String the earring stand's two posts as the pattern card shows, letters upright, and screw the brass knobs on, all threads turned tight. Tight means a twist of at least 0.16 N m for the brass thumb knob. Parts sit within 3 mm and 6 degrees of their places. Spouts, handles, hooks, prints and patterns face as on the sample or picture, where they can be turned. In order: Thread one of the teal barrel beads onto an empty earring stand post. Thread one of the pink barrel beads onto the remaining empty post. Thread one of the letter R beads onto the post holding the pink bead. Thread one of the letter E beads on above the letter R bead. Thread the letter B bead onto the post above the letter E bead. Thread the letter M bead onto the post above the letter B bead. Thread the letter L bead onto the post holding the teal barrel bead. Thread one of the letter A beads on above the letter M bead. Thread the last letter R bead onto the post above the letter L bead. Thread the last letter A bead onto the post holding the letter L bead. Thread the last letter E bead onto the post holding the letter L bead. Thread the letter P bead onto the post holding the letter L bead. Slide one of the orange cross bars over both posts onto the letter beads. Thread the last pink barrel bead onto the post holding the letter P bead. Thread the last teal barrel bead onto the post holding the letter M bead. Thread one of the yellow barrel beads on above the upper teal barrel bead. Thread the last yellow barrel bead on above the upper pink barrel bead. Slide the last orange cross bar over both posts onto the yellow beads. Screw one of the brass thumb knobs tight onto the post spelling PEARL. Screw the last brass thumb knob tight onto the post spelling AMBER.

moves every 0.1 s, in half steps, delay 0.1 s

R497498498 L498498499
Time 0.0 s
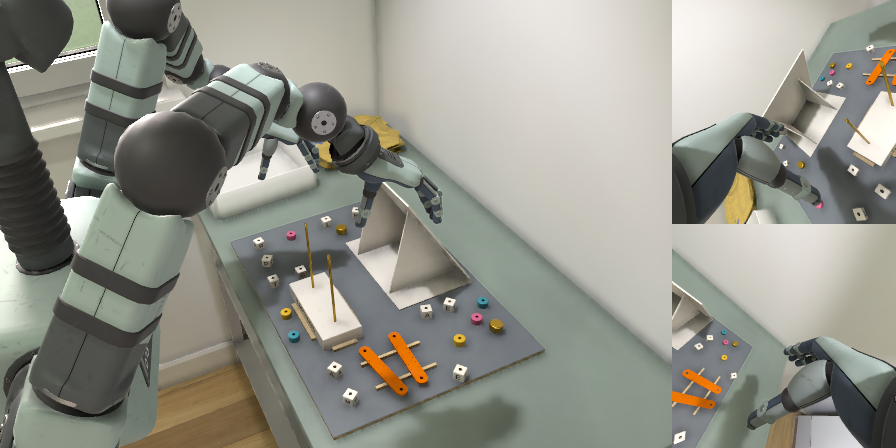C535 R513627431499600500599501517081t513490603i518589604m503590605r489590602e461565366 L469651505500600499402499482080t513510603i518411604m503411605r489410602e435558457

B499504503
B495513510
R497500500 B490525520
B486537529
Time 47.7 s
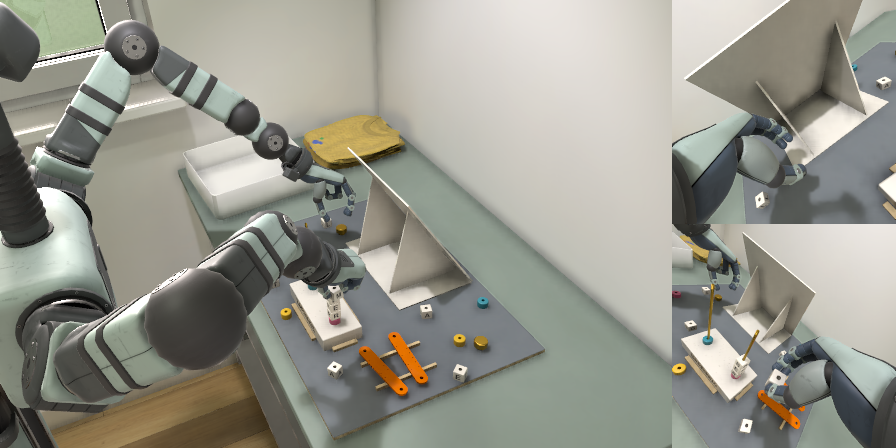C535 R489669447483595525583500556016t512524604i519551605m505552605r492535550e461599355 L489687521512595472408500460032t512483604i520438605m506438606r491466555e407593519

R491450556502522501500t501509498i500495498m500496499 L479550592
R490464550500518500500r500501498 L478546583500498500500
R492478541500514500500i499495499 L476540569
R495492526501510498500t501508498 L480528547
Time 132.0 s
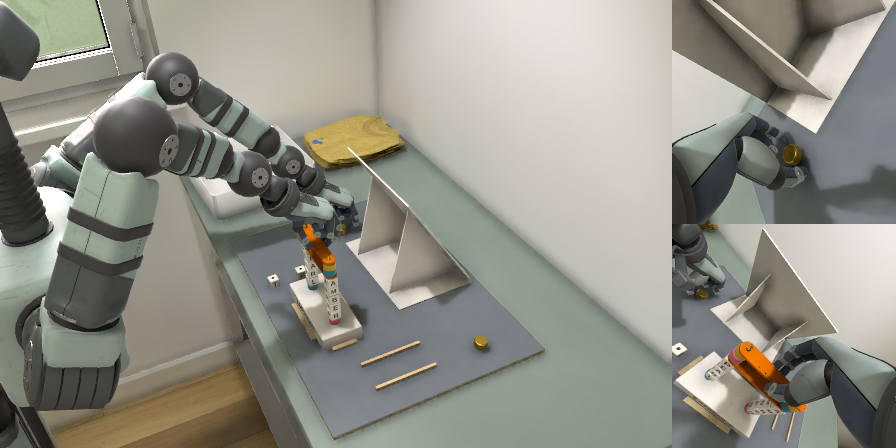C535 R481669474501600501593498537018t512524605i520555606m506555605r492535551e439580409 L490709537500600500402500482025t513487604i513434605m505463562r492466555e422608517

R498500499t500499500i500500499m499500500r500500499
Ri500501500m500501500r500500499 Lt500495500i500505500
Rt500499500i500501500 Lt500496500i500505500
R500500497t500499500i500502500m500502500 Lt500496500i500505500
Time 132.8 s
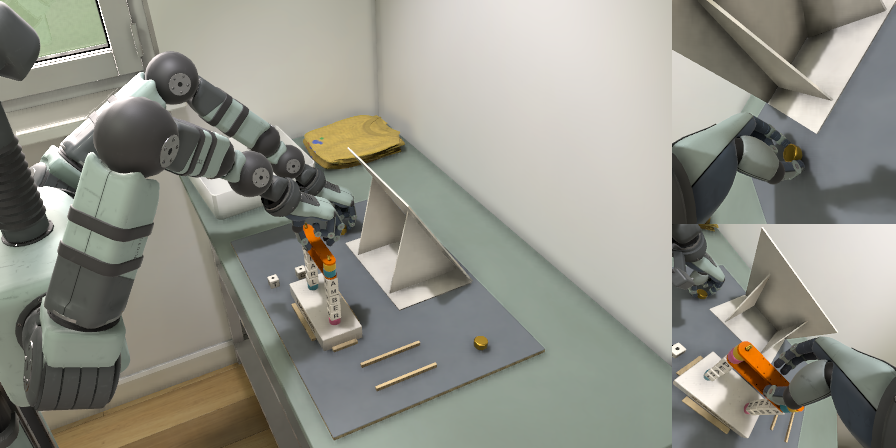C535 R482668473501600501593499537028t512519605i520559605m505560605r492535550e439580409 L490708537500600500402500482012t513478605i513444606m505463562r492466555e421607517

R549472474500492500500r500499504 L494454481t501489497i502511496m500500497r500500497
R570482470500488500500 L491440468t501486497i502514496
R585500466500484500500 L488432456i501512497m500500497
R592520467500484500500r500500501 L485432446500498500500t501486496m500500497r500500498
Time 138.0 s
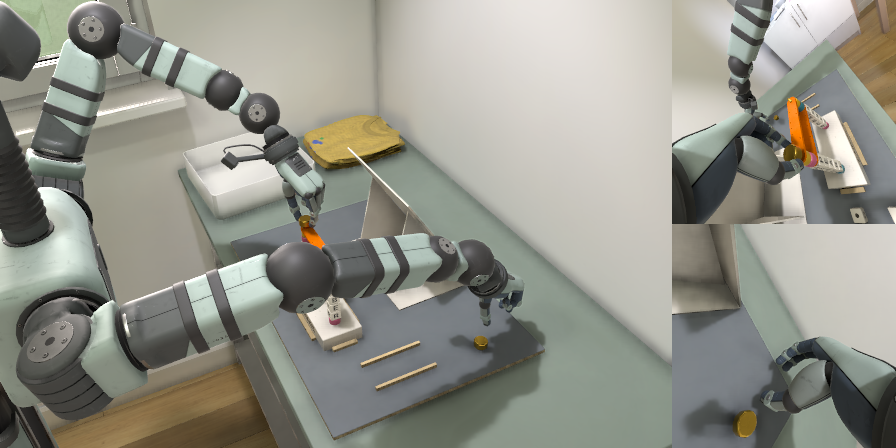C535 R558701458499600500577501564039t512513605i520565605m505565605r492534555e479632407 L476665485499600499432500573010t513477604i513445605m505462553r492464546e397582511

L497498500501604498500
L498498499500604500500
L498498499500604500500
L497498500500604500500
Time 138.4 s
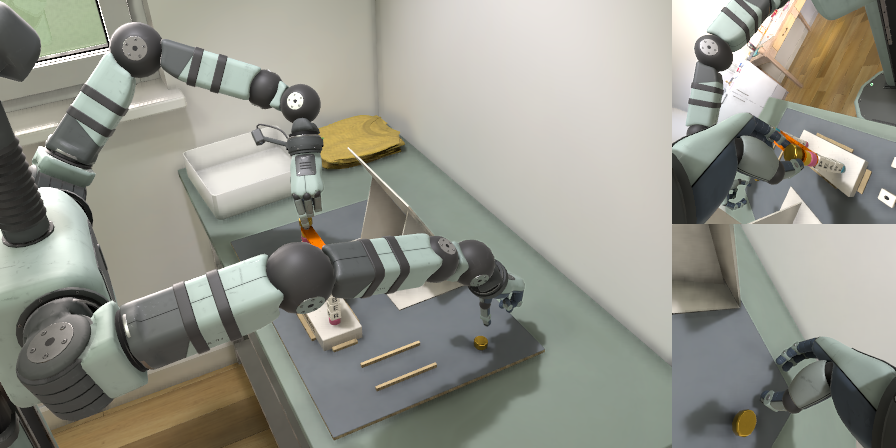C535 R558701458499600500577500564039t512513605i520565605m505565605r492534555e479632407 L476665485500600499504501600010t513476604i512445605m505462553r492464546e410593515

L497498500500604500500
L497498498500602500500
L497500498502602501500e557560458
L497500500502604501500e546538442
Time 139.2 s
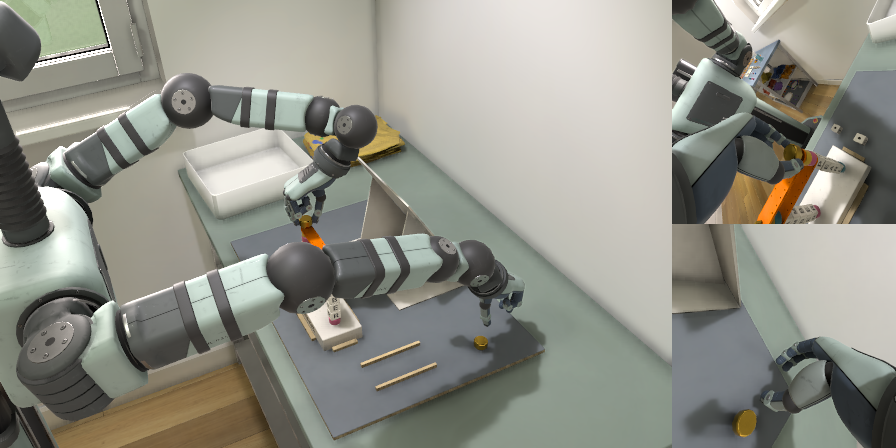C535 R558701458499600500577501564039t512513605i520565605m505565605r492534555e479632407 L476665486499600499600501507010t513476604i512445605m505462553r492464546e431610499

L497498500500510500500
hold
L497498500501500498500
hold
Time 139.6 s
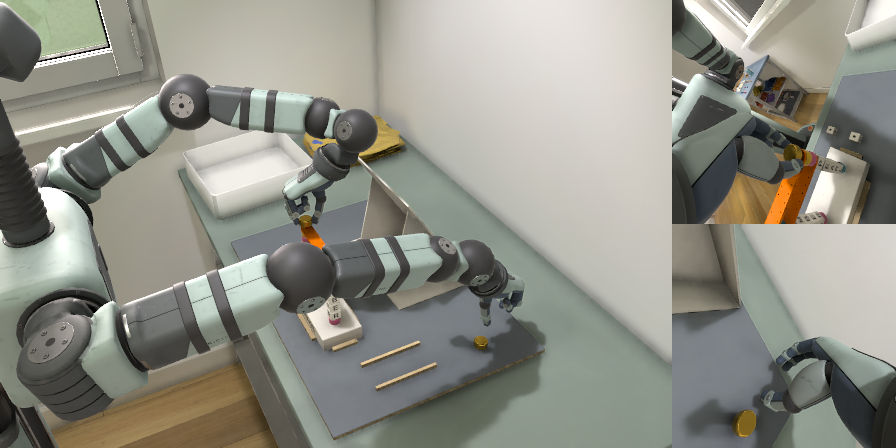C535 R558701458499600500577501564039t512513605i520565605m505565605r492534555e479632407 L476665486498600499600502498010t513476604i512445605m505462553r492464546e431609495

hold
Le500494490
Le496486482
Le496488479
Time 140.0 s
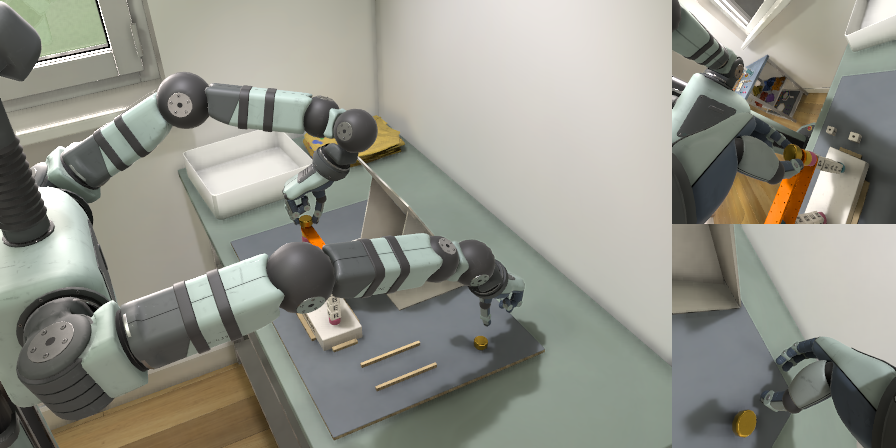C535 R558701458499600500577501564039t512513605i520565605m505565605r492534555e479632407 L476665486499600499600501498010t513476604i512445605m505462553r492464546e431608494

Lt500492498i502510497
Lt500498499i501503499
L497496500t500501500i500499500
hold
L497498500500494500500t500501500
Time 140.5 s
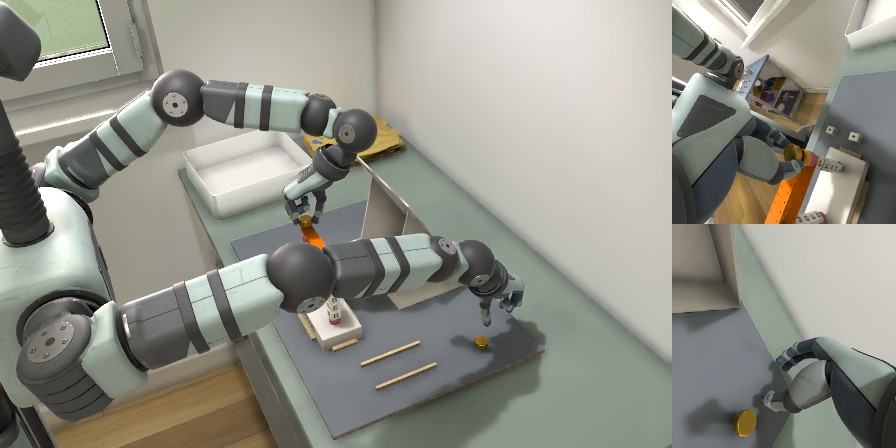C535 R558701458499600500577501564039t512513605i520565605m505565605r492534555e479632407 L476665486499600499600501498012t513477604i513443605m505462553r492464546e430605491

L496498499500474500500t500501500i500499500
L494500501500450500500t500503500i500497500
L496500502500426500500t500504500i500496500m500501503r500501503
L496500502500408500500t500504500m500500505r500502505
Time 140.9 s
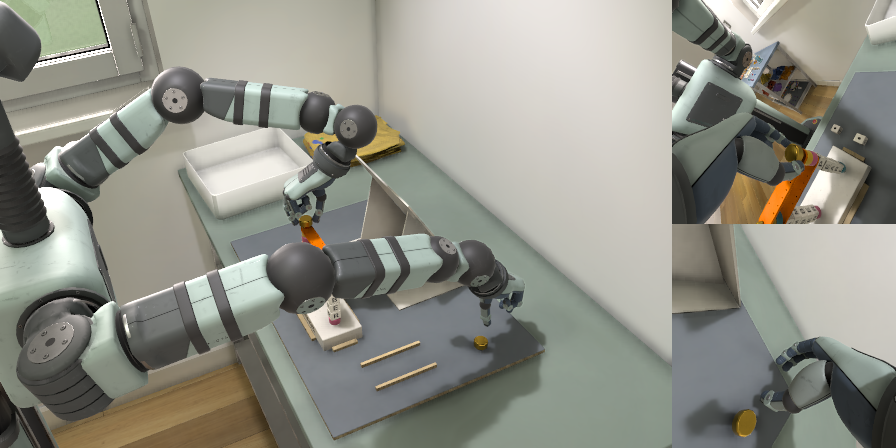C535 R558701458499600500577500564039t512513605i520565605m505565605r492534555e479632407 L476665485499600499598501517014t512479604i512441605m505462553r492464546e429605495

L496498502500400500500m500500505r500502506
L497498500501400498500m500500505r500501505
L497498500500400497500m500501504r500500504
L497498500498400499500m500501503
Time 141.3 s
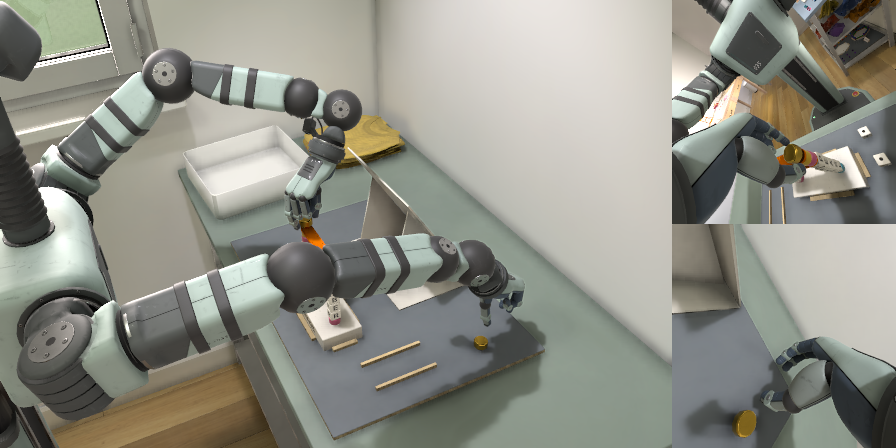C535 R558701458499600500577501564039t512513605i520565605m505565605r492534555e479632407 L476665486499600500562501579019t512482604i512438605m505463559r492466553e422602509

L497498500500400500500m500500502
L498498499500400500500r500500501e440498567
L498498499500400500500
L497498500501400498500
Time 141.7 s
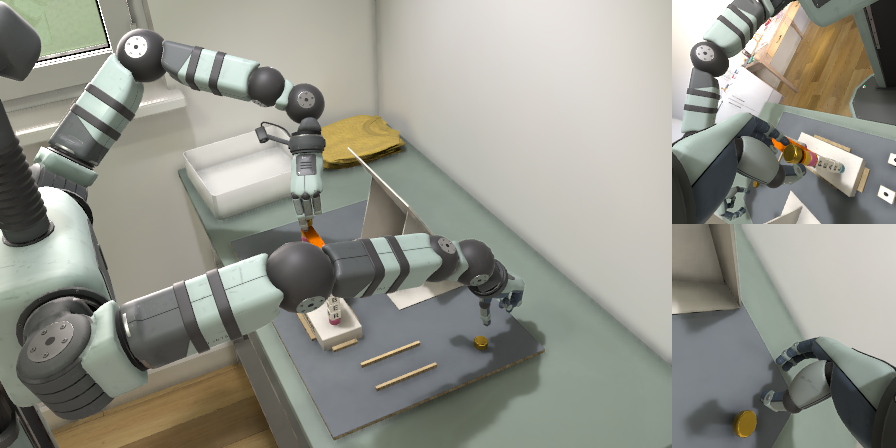C535 R558701458499600500577501564039t512513605i520565605m505565605r492534555e479632407 L476665486499600499491501600019t512483604i512438605m505463562r492466555e408599525

L498498499501400498500
L500498497500400500500
L501500498500398500500e483480490
L500498497501400498500
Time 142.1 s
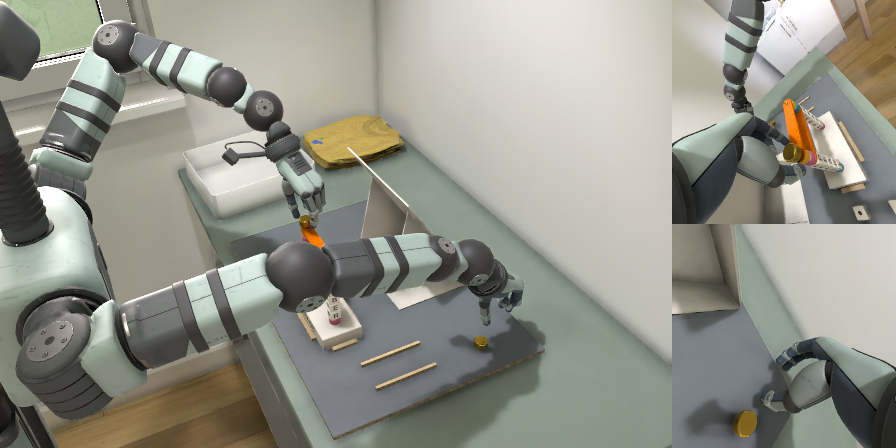C535 R557701458499600500577501564039t512513605i520565605m505565605r492534555e479632407 L476665486499600500425500566019t512483604i513438605m505463562r492466555e396596531

L500498497501400498500
L500498497500398500500
L500498497500400500500
L500498497501400498500
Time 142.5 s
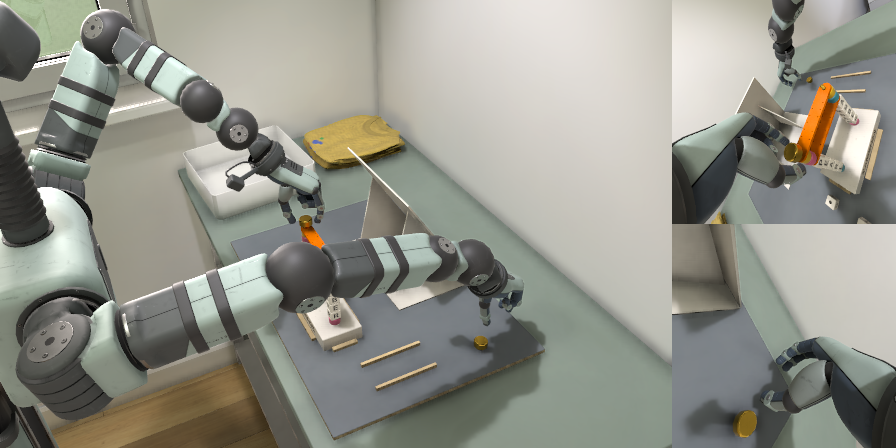C535 R557701458499600500577501564039t512513605i520565605m505565605r492534555e479632407 L476665486499600500400499496019t512483604i513438605m505463562r492466555e398587519

L500500500501398498500e556490392
L500500500500398500500
L497500500500398500500e549512384
L497498500501402498500e540518383
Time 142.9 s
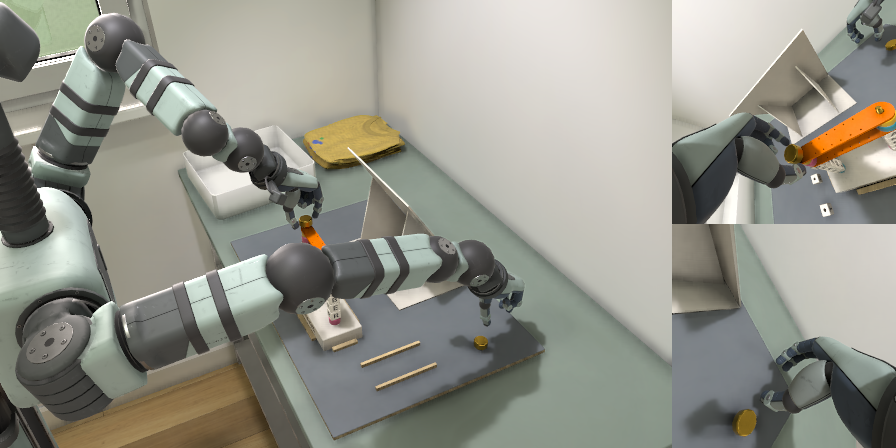C535 R558701458499600500577501564039t512513605i520565605m505565605r492534555e479632407 L476665486499600501430500428019t512483604i513438605m505463562r492466555e409584496

L497496500501420498500
L498498499500442500500
L497502500500470500500
hold
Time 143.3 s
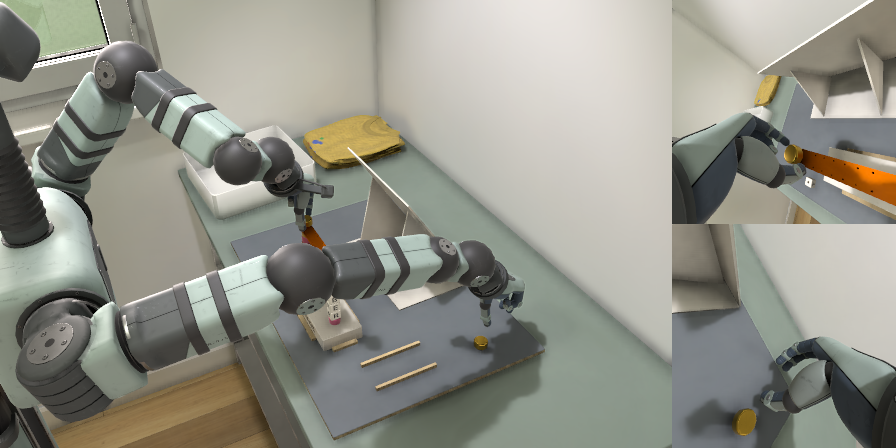C535 R558701457499600500577500564039t512513605i520565605m505565605r492534555e479632407 L476665485499600501484500401019t512483604i513438605m505463562r492466555e417589477

hold
L496498502
hold
Li500501500
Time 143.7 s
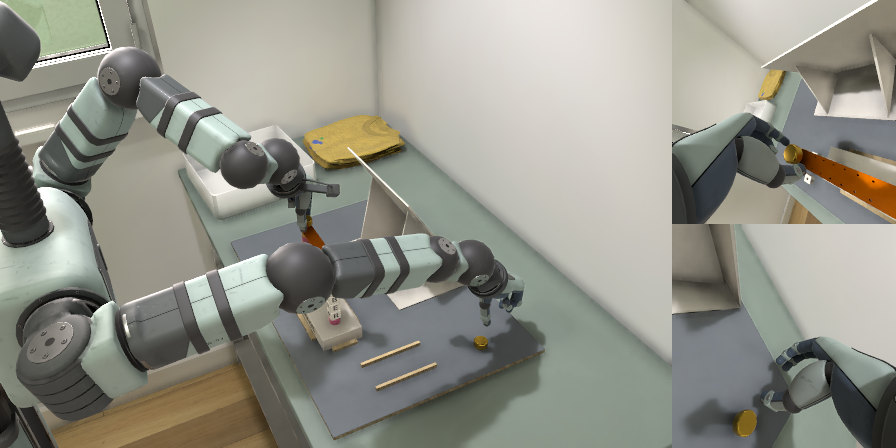C535 R558701458499600500577500564039t512513605i520565605m505565605r492534555e479632407 L476665486499600501487501401019t512483604i513438605m505463562r492466555e417590476

L497500500498500499500t500497500i500505500
L494500501t500495500i500506500
Li500506500
L496500502t500496500i500506500
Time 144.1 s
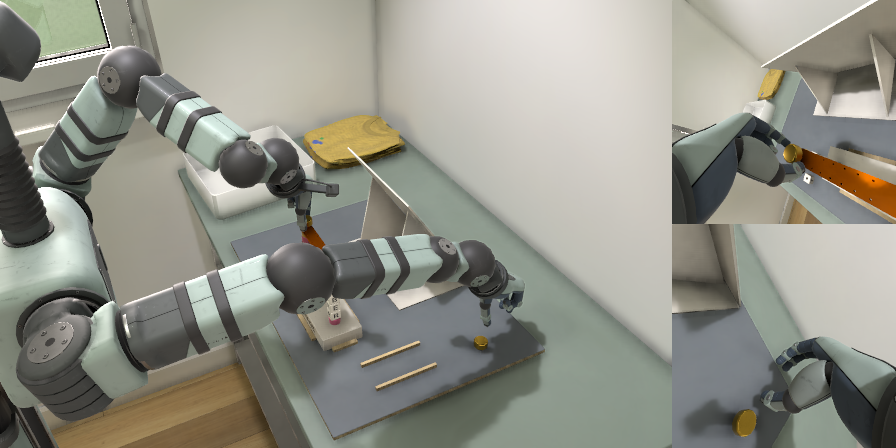C535 R558701458499600500577501564039t512513605i520565605m505565605r492534555e479632407 L476665486499600500487500401014t512479604i513443606m505463562r492466555e417589477

Lt500496500i500501499
Lt500498500i500504499
L497500500500514500500t501497499i501505498m500500498r500500498
L497500500500536500500t501496499i501506499m500500497
L497500500500562500500r500500497
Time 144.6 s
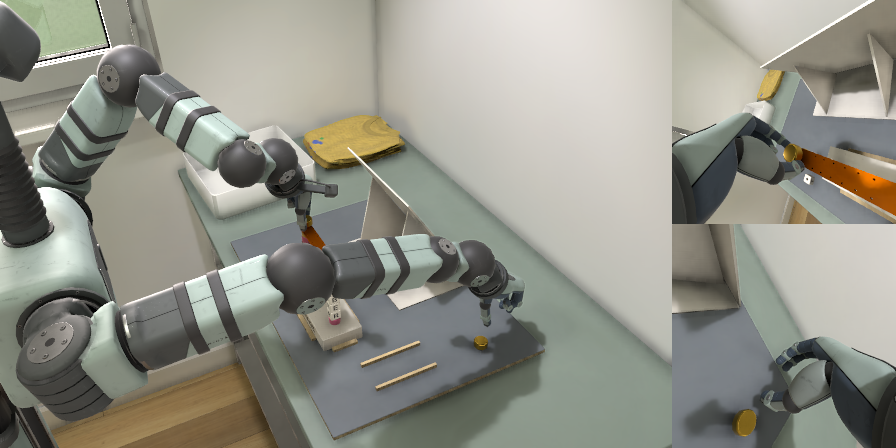C535 R558701458499600500577501564039t512513605i520565605m505565605r492534555e479632407 L476665486499600500483500401012t513478605i512444605m506463562r492466555e417589478

L499500502500586500500t500497499m500500497
L497500500498598499500r500500498
L497500500497600500500
L497500500499600502500
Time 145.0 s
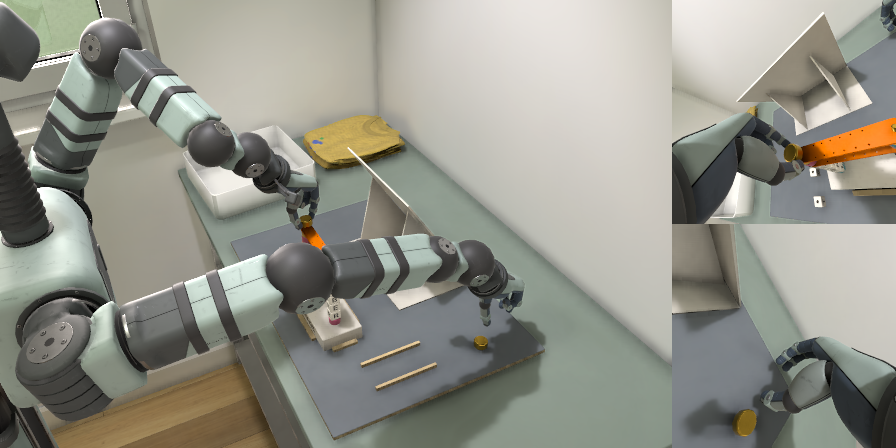C535 R558701458499600500577500564039t512513605i520565605m505565605r492534555e479632407 L476665486499600500431500428011t513478604i513444605m506463558r492466552e407582492

L497500500500600500500
L497500498500600500500
L497500498500602500500
L497500500500602500500
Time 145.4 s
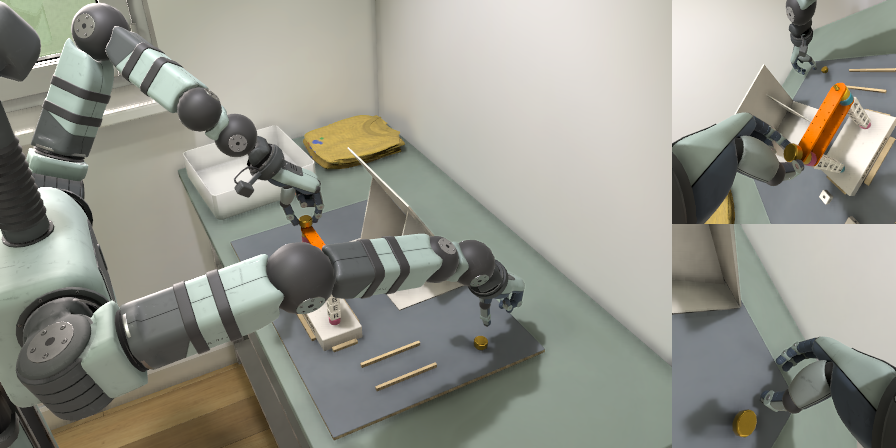C535 R558702458499600500577501564039t512513605i520565605m505565605r492534555e479632407 L476665486499600500400499495011t513478604i513444606m506463557r492466551e397584515

L497500500500602500500e500548563
L497500498500602500500
L498500499500602500500
L497500500500600500500
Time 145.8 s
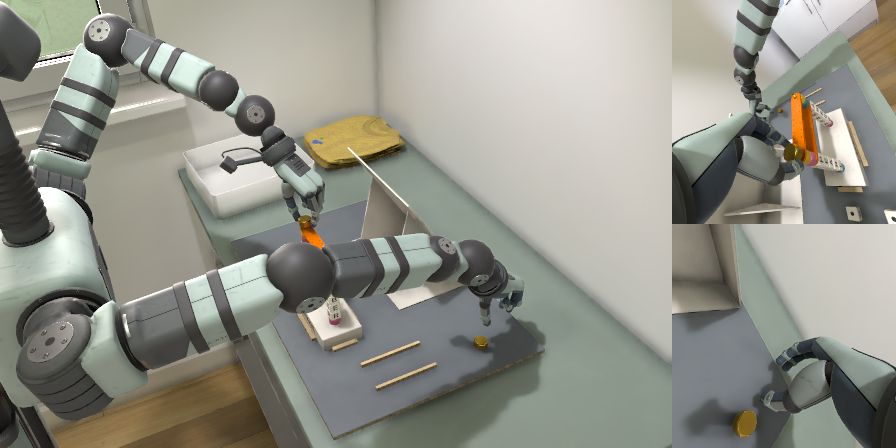C535 R558701458499600500577501564039t512513605i520565605m505565605r492534555e479632407 L476665486500600500424500565011t513478604i512444606m506463557r492466551e396593528

L496500499500600500500
L496500499500602500500
L496500499500602500500i501507499r500499499
L496500499500600500500t500497500
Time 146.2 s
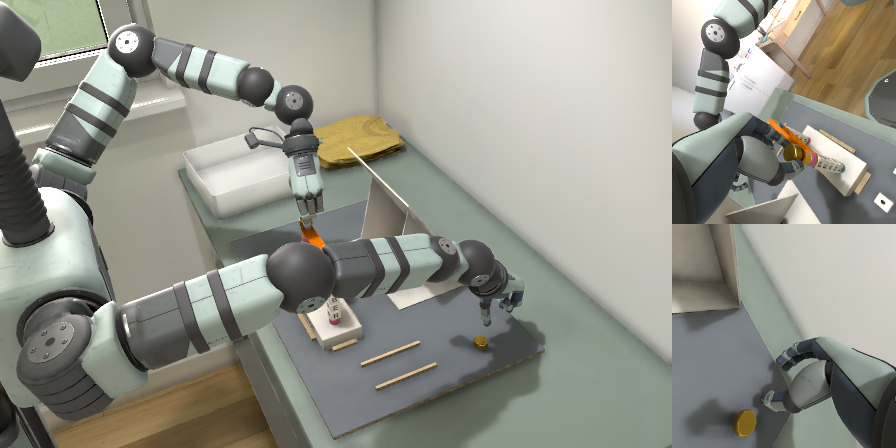C535 R558701458499600500577501564039t512513605i520565605m505565605r492534555e479632407 L476665486500600500491501600011t513478604i512444606m506463557r492466551e407597524

L497500500500600500500
L496500502502600501500
L494500501502600501500
L496500499500600500500
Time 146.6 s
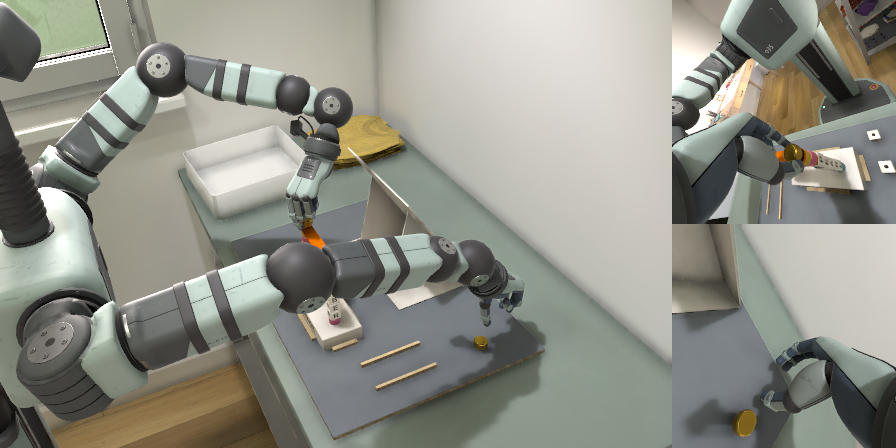C535 R558701458499600500577500564039t512513605i520565605m505565605r492534555e479632407 L476665486500600499562501579011t512478604i512444606m506463557r492465551e422602510

L497500500500600500500e538524429
L496500502502588501500
L497500500502570501500
L496500502500544500500
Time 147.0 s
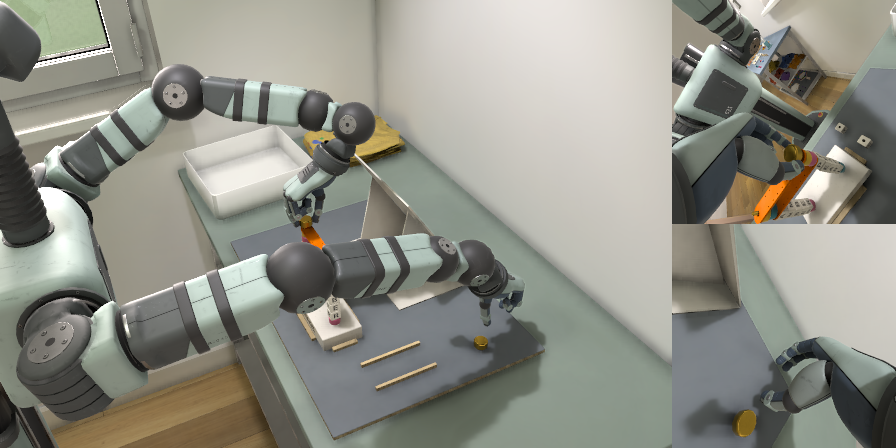C535 R558701458499600500577500564039t512513605i520565605m505565605r492534555e479632407 L476665486499600499598501518011t512478604i512444606m506463557r492465551e429606496

L496500502
hold
L497500500500500500500
hold
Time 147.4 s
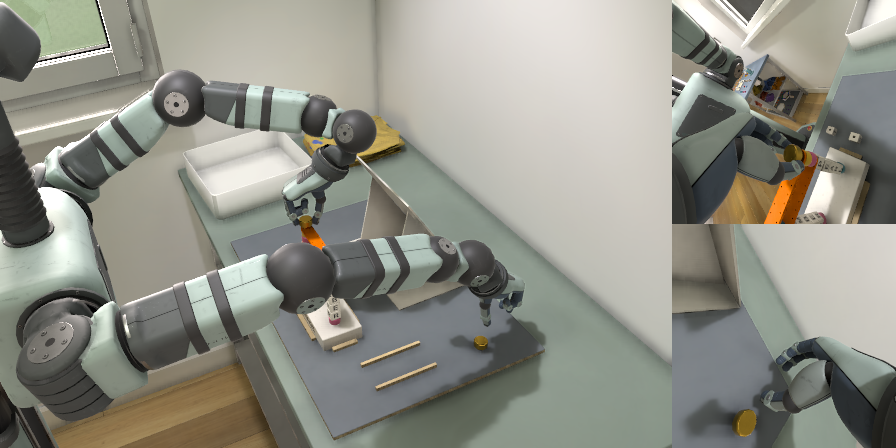C535 R558701458499600500577501564039t512513605i520565605m505565605r492534555e479632407 L476665486499600499600501498011t512478604i512445606m506463557r492465551e430606492

Li501505498
Lt500498499i501503499
L497498500t500501500i500500501
Li500499500
Lt500501500
L496498502501486498500t500501500i500499499
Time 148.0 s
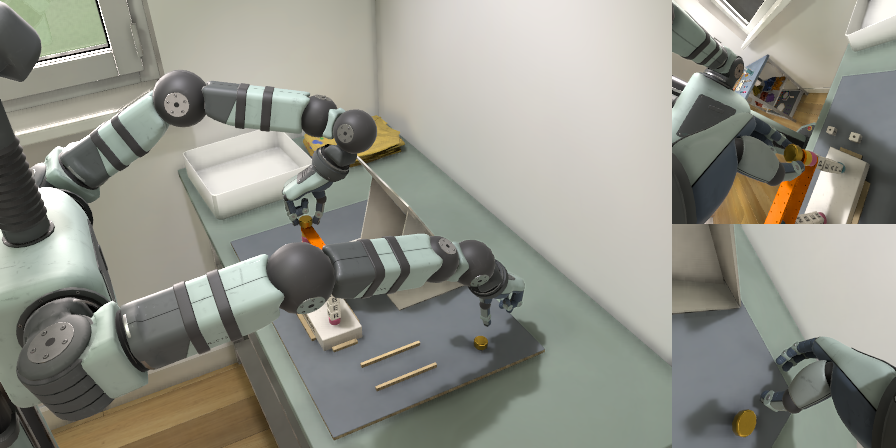C535 R558701458499600500577501564039t512513605i520565605m505565605r492534555e479632407 L476665486499600499600501498013t513479604i513443606m506463557r492465551e430606492

L496498502501462498500t500502500i500498500
L499498502498436499500t500505500i500495500r500500501
L499498502498416499500t500504500m500500502r500501503
L496498502500404500500t500502500m500500504r500501503
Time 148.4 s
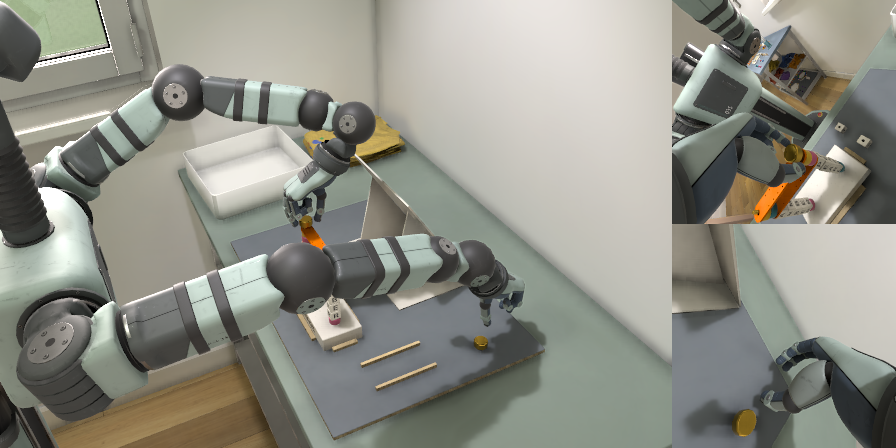C535 R558701458499600500577500564039t512513605i520565605m505565605r492534555e479632407 L476665486500600499594501533018t512482604i513439606m506463557r492465551e429606497

L494498501500400500500r500501503
L496498499500400500500i500501500m500500503r500500502
L497498500500400500500i500501500
L497498500500400500500r500500501
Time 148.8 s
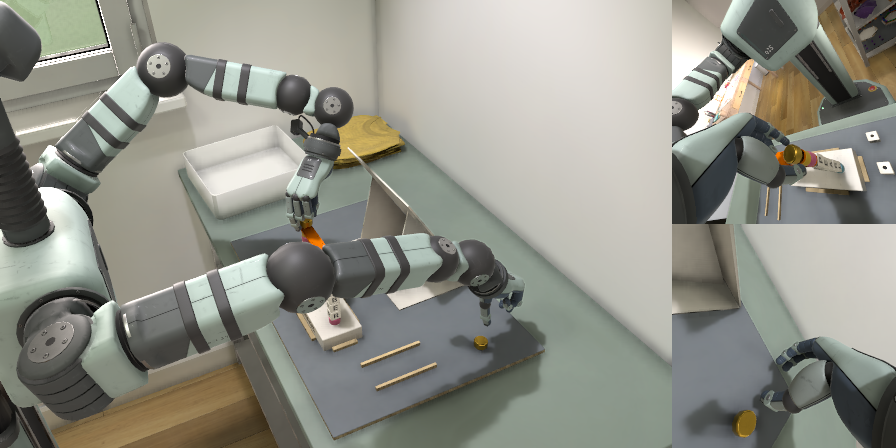C535 R558701458499600500577501564039t512513605i520565605m505565605r492534555e479632407 L476665486499600500546501589020t512483604i513438606m506463562r492466555e420601512

L498498499500400497500
L498498499500400497500e437492558
L498498499500400500500
L498498499500400500500
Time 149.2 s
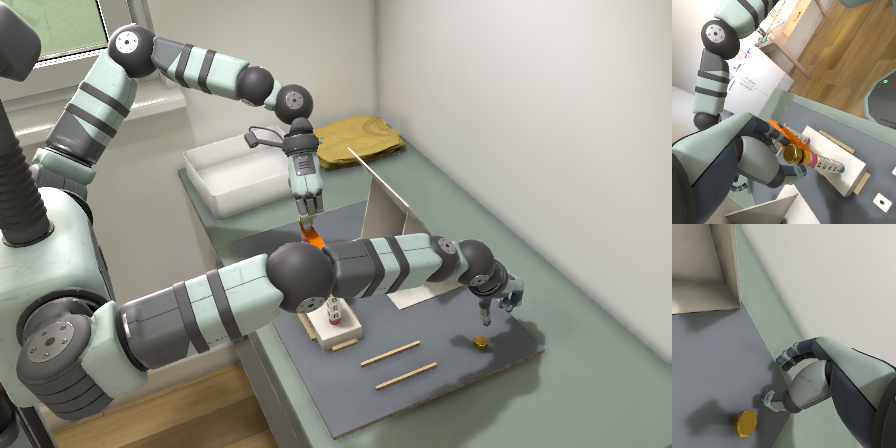C535 R558701458499600500577501564039t512513605i520565605m505565605r492534555e479632407 L476665486499600500472500596020t512483604i513438606m506463562r492466555e405597525

L500498500501400498500
L500498497501400498500
L500498497500400500500e490472477
L501498498500400500500
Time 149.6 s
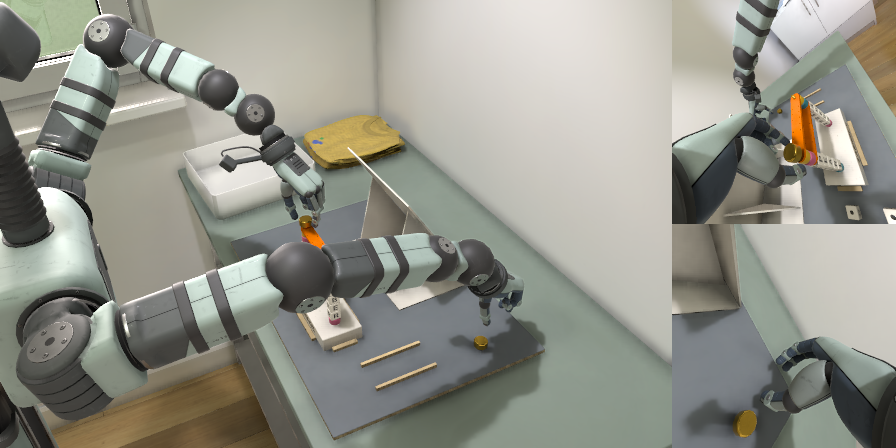C535 R557701458499600500577501564039t512513605i520565605m505565605r492534555e479632407 L476665486499600500414499551020t512483604i513438606m506463562r492466555e395593528

L500498500501400498500
L500498497501400498500
L500498497500398500500
L500498497500398500500
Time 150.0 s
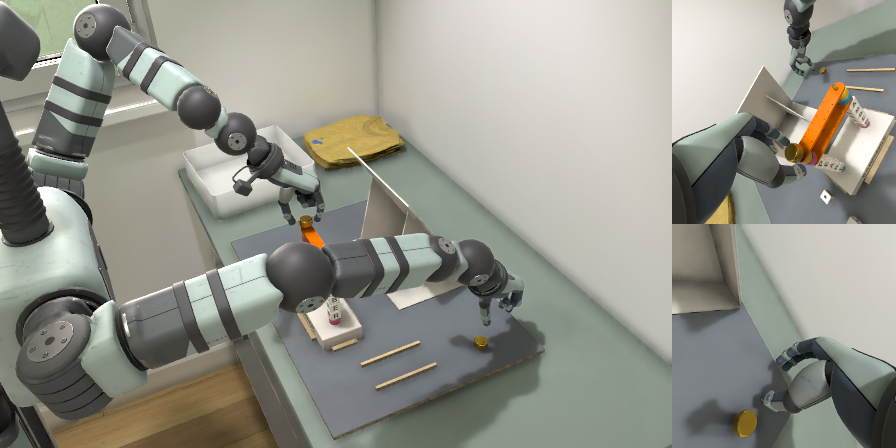C535 R558701458499600500577501564039t512513605i520565605m505565605r492534555e479632407 L476665486499600500402499478020t512483604i513438606m506463562r492466555e398584514

L498500499500398500500
L497500500501398498500
L497500500501398498500
L497500500498410499500
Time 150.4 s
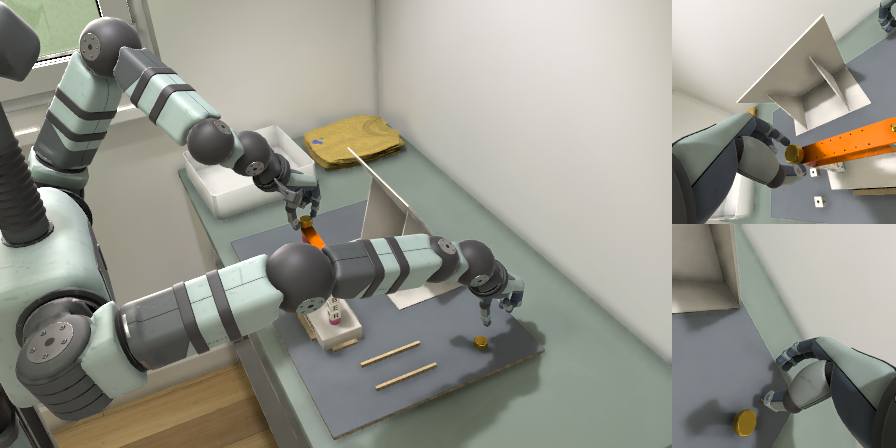C535 R558701458499600500577501564039t512513605i520565605m505565605r492534555e479632407 L476665486499600501445500416020t512483604i513438606m506463562r492466555e408583490

L497500500498430499500
L497498500500456500500
Le518518486
hold
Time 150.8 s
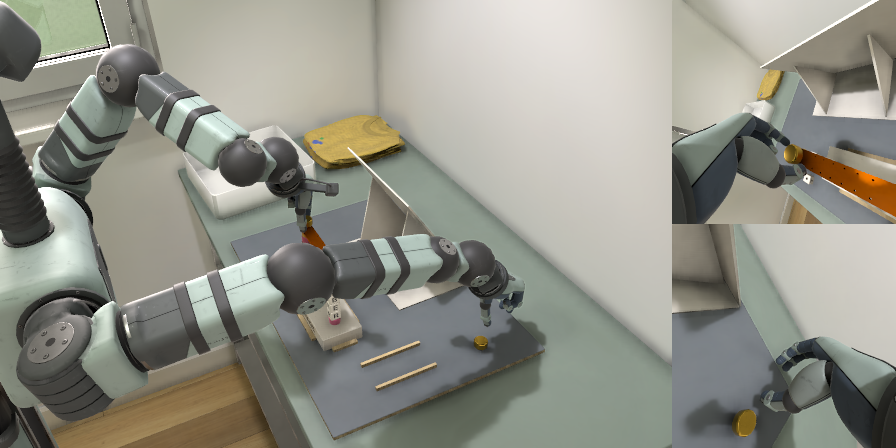C535 R558702458499600500577501564039t512513605i520565605m505565605r492534555e479632407 L476665486499600500487500401020t512483604i513438606m506463562r492466555e417589477

L496500502500500500500
Li500502500
Lt500496500i500505500
L499502502t500495500i500506500
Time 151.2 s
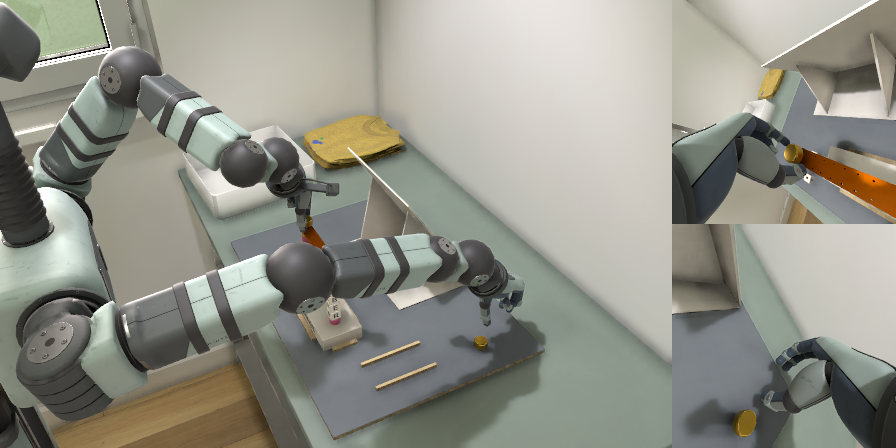C535 R558701458499600500577500564039t512513605i520565605m505565605r492534555e479632407 L476665486499600500488500401019t512483604i513439606m506463562r492466555e418590477

Li500506500
L496500502t500496500i500507500
Lt500496500i500501499
Lt500498500i500505499
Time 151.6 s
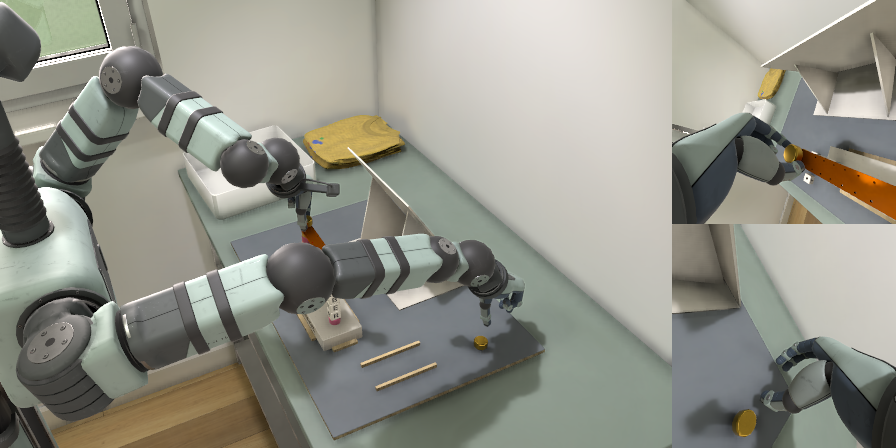C535 R558701458499600500577501564039t512513605i520565605m505565605r492534555e479632407 L476665486499600500488500401012t513479605i512445606m506463562r492466555e418590477

L497500500500516500500t500496499i501507498m500500498r500500498
L497502500500538500500t500497499m500500497e479478524
L496500502500562500500r500500497
L497500500500584500500m500500497
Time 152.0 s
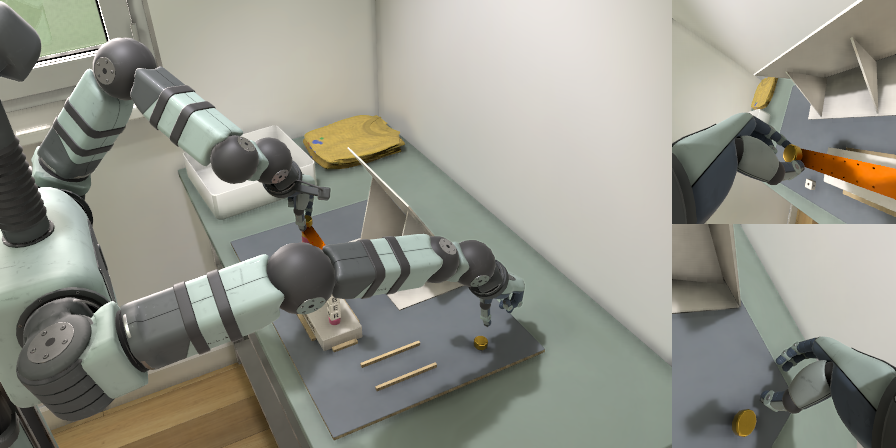C535 R558701458499600500577501564039t512513605i520565605m505565605r492534555e479632407 L476665486499600500468500405011t513478604i512445606m506463560r492466554e415587480

L497500500498598499500t500496499i501506499r500499498
L496500499498602499500
L496500499498600499500
L497500500500600500500e461520616
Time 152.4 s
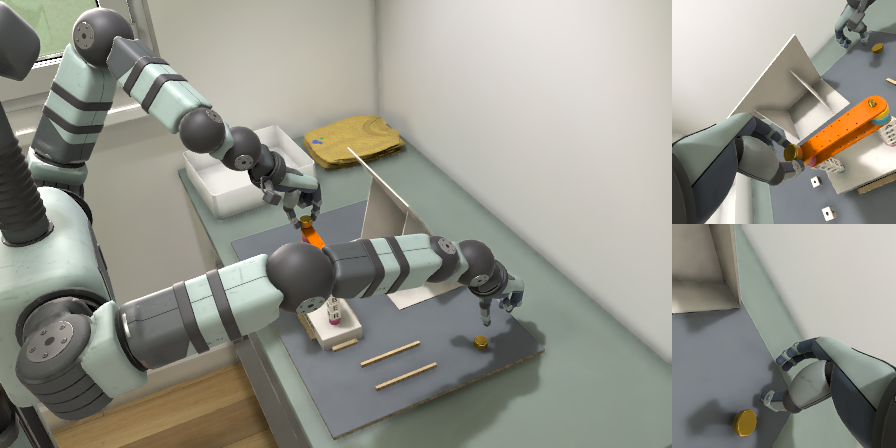C535 R558701458499600500577501564039t512513605i520565605m505565605r492534555e479632407 L476665486499600500413500450011t513478604i512445606m506463558r492465551e404581497

L497500500500600500500
L497500500499600502500
L497500500499602502500
L497500500500602500500
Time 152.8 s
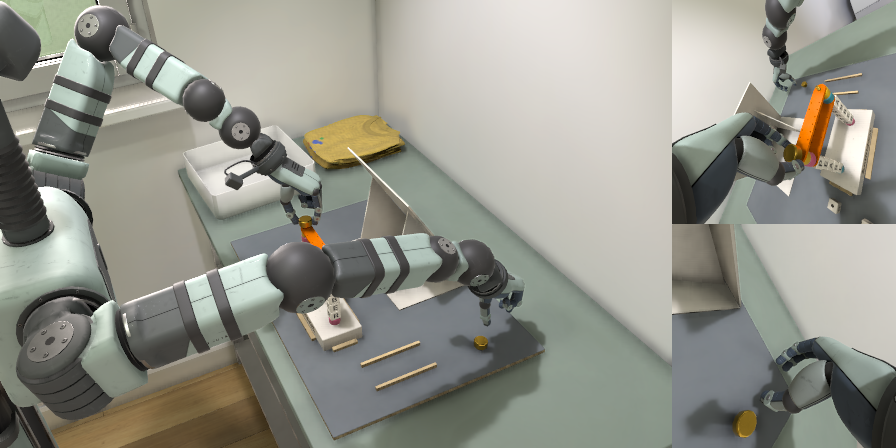C535 R558701458499600500577501564039t512513605i520565605m505565605r492534555e479632407 L476665486499600500403499523011t513478604i512445606m506463558r492465551e396586520

L497500500500602500500
L497500500500600500500
L497500500500602500500
L497500500500602500500
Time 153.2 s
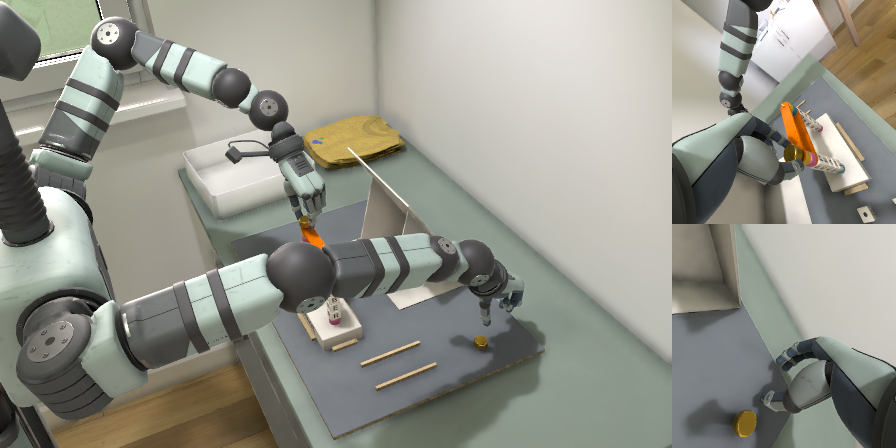C535 R558701458499600500577501564039t512513605i520565605m505565605r492534555e479632407 L476665486500600499446500584011t513478604i512444606m506463558r492465551e398594528

L497502500500600500500t499498500i501507498
L497500500500600500500
L497500500500600500500
L497500500500600500500
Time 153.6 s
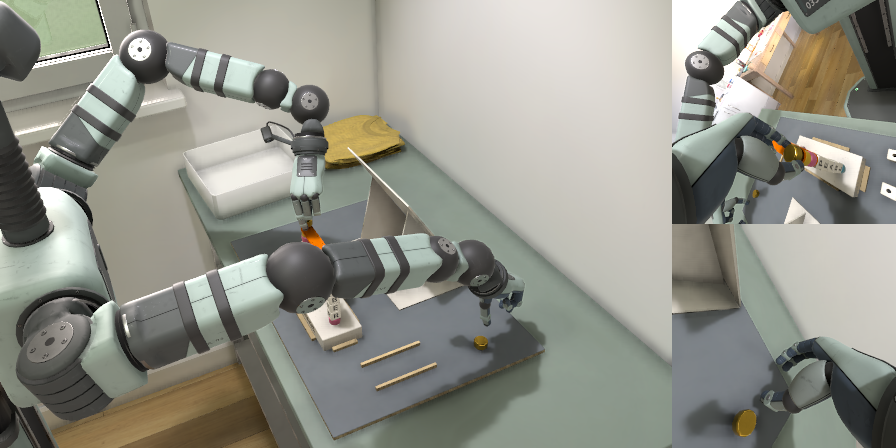C535 R558701458499600500577500564039t512513605i520565605m505565605r492534555e479632407 L476665485500600499519501598011t513478604i512445606m506463558r492465551e411598521

L496500502500602500500
L497500500503600500500
L497500500503600500500e548528426
L497500500500600500500
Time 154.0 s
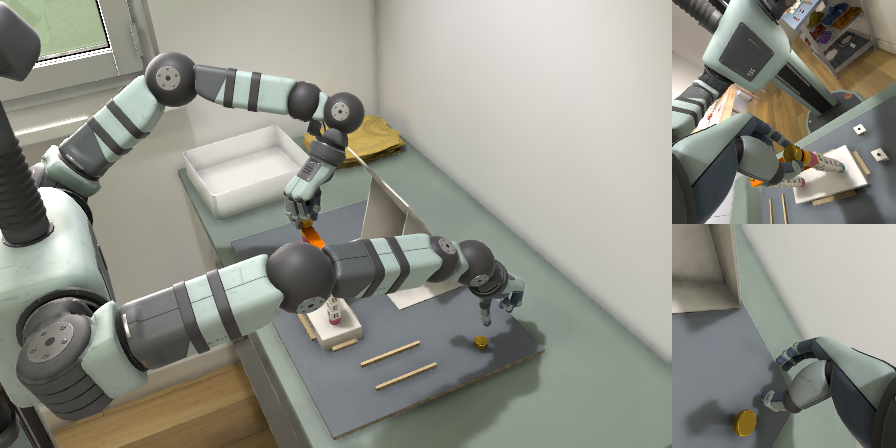C535 R558701458499600500577501564039t512513605i520565605m505565605r492534555e479632407 L476665486500600500582501558011t512478604i512445606m506463558r492465551e424604507

L497500500500588500500
L497500500500570500500
L497500500500544500500
hold
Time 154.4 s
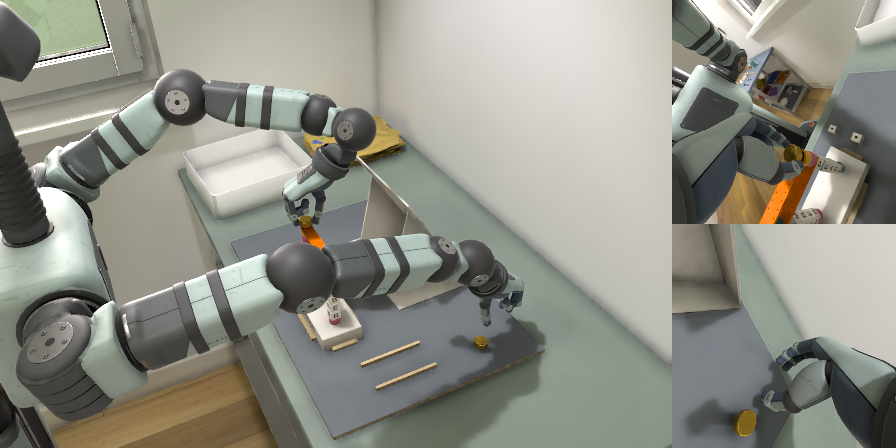C535 R558701458499600500577500564039t512513605i520565605m505565605r492534555e479632407 L476665486499600499600501501011t512478605i512445606m506463558r492465551e430607494

L497500500500502500500
hold
Lt500497499
Lt500499500i500503500
L497498500t500501500i500499500
hold
Lt500501500
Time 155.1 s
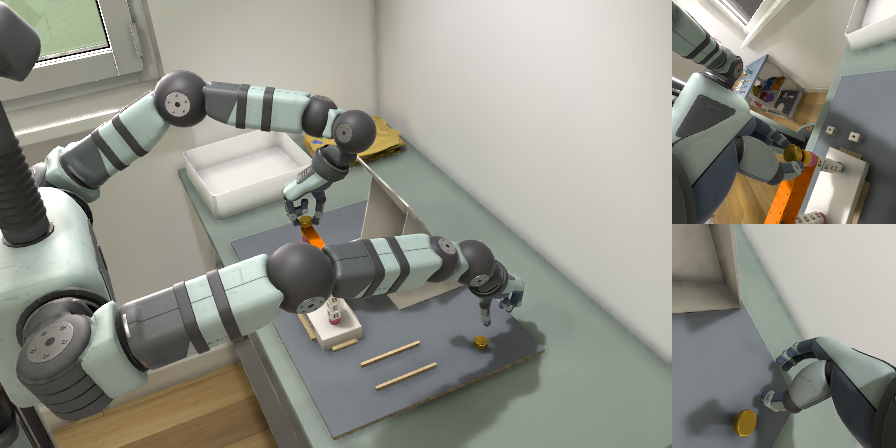C535 R558701458499600500577501564039t512513605i520565605m505565605r492534555e479632407 L476665486499600499600501498013t512479605i512444606m506463558r492465551e430607493

L497498500500486500500t500501500i500499500
L497496500500464500500t500502500i500499500
L497498500500434500500t500505500i500494500m500500501
L496498502501408498500t500503500i500494499m500500502r500501502
